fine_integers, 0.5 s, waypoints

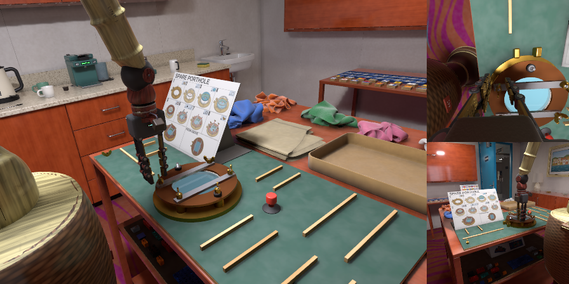R 395 110 92, 0 0 -100, 100 -1 0, 36. Base. Camera 109 -586 487, 53 75 -40, 79 -61 -8
39466,11007,9209,22285,22143,1,3600,0,0,0

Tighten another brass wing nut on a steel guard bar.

39516,8751,8602,24729,19340,55,0,-11,-6,0
